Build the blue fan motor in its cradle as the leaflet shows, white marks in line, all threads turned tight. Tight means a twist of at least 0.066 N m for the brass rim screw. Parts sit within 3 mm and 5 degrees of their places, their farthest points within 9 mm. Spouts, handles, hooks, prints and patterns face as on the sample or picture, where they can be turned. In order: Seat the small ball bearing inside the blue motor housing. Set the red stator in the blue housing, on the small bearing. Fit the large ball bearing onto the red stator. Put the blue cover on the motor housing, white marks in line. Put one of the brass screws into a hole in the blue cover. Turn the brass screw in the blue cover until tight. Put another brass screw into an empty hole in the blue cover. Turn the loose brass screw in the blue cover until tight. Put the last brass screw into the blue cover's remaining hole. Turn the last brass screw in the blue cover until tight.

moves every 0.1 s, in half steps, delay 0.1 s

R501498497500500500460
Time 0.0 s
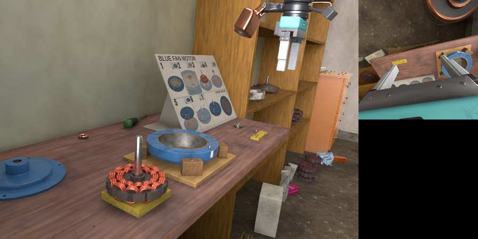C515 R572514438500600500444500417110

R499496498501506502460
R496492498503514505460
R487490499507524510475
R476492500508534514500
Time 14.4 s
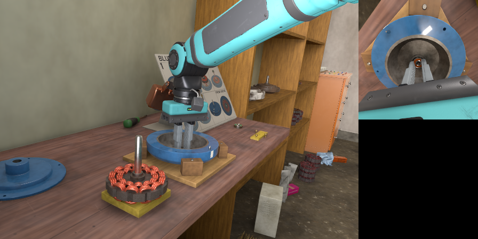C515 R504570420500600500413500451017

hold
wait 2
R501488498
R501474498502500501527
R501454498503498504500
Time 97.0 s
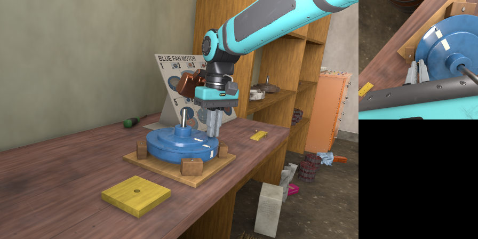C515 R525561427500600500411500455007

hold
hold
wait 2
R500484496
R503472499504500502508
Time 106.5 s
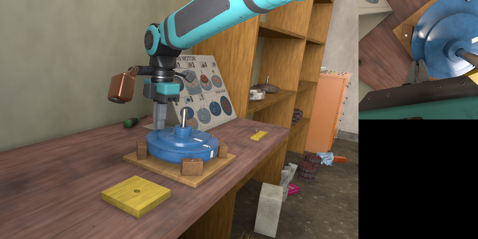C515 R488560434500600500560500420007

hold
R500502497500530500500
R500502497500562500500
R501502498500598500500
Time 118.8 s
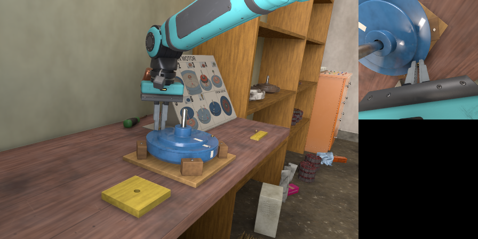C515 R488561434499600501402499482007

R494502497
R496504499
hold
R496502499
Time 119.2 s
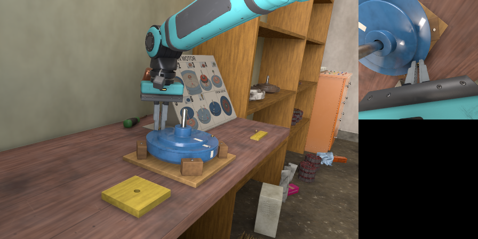C515 R488561434499600501402499482007

R496502501
hold
R500498498500500500500
hold
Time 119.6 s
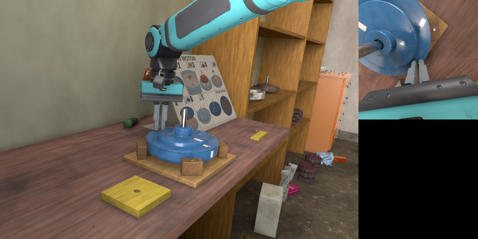C515 R488561434500600500402500482007

hold
hold
hold
R498498498502468500510
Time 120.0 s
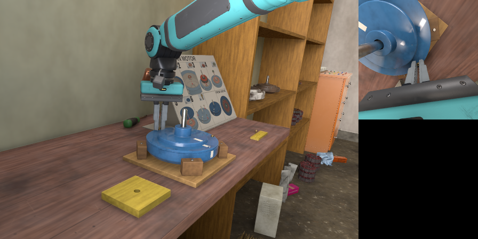C515 R488561434500600500402500482007

R498498498502436500506
R500496498502400500500
R501496496500378500500
R502496496500366500500
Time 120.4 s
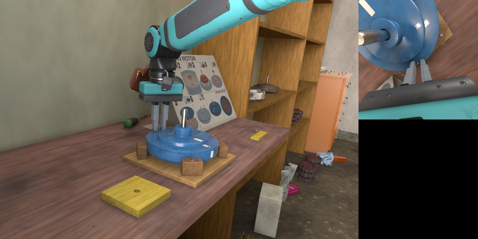C515 R488561434500600501413500450013

R500496497500362500500
R500496497501360499500
R501496497502360499500
R501498497502358499500
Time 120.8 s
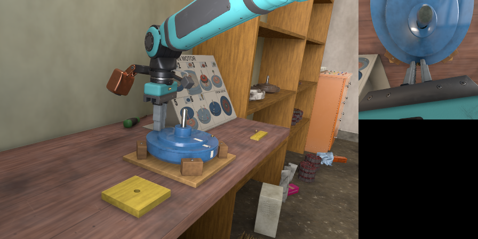C515 R488561434500600501469501405013

R500498498500358500500
R500498498500358498500
R500496498500358498500
R501496498501358498500
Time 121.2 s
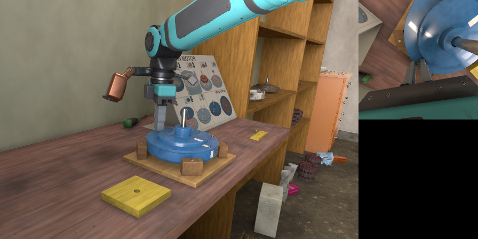C515 R488561434499600501542501409013

R501496498501360498500
R500498497501360499500
R500498497500360497500
R501498497499368498500
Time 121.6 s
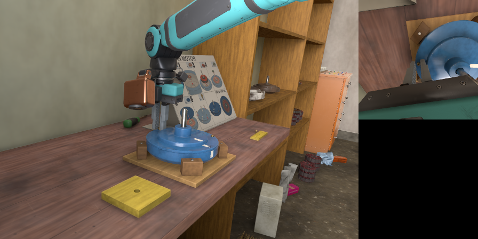C515 R488561434499600501593501463013

R499496498499384498500
R500496498500420500500
R500496498500454500500
hold
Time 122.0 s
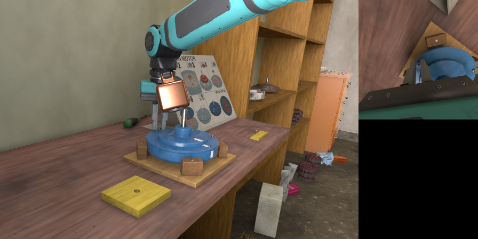C515 R488560434499600500598501520013

hold
hold
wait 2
R501498498500506500487
R502498499500532500500
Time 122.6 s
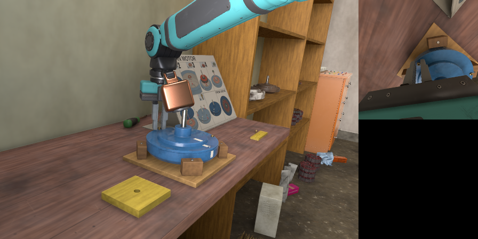C515 R488560434499600500597501525013

R500498498500564500500
R500498498500598500500
R500498498500620500500
R500498498500632502500
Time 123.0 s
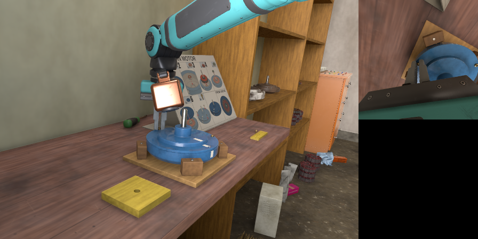C515 R488560434500600500600500500007

R500498498500638502500
R499498498501640502500
R501498497499640503500
R500498497500640503500
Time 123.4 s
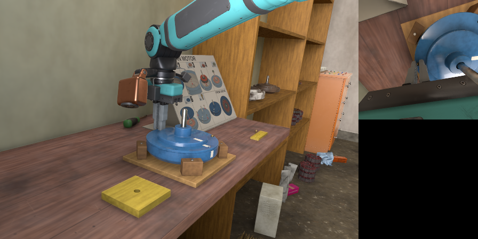C515 R488560434500600500575500434007

R500498497500642503500
R499498497501642503500
R499498498501642502500
R500498498500640502500
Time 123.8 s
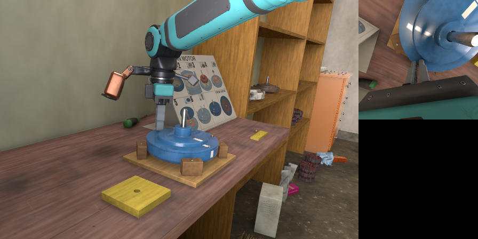C515 R488561434500600500510500400007

R500498498500640502500
R499498498501640502500
R499498498501640502500
R500498497500630500500
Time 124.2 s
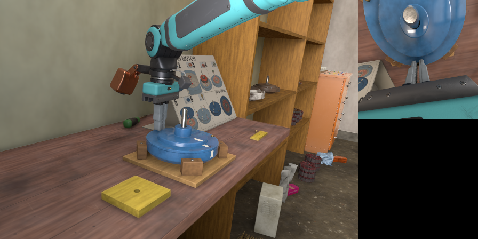C515 R488561434499600500439500421007

R500498497500616500500
R499498497500580500500
R499498497500542500510
R501498498500488500506
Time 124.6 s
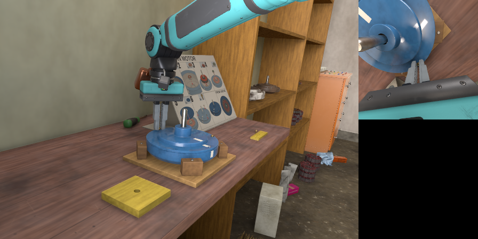C515 R488561434499600501404500473007

R500496498500442500500
R500496498502404500500
R501496498503380499500
R501498498503368499500
